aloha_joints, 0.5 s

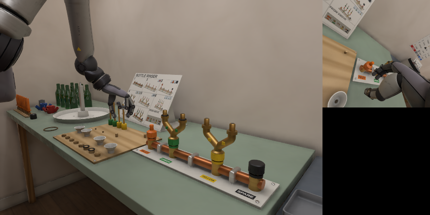R joints 149 4 15 139 63 40 -24, 405 -149 143, 3 -1 -100, 83 -56 3, 34, tips 13 16 105, 20 62 106, 5 63 106, -8 34 55. Torso joints 761. Base. Camera -16 -775 318, 69 70 -20, 71 -71 -1
[2.606, 0.062, 0.257, 2.425, 1.095, 0.702, -0.427, 0.42, 0.013, 0.016, 0.105, 0.020, 0.062, 0.106, 0.005, 0.063, 0.106, -0.008, 0.034, 0.055, 0.761, 0.000, 0.000, 0.000]

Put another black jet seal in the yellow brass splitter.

[2.267, -0.199, 0.578, 2.384, 1.308, 1.002, 0.006, 0.42, 0.013, 0.017, 0.105, 0.020, 0.063, 0.106, 0.005, 0.063, 0.106, -0.008, 0.034, 0.056, 0.760, 0.000, 0.000, 0.000]
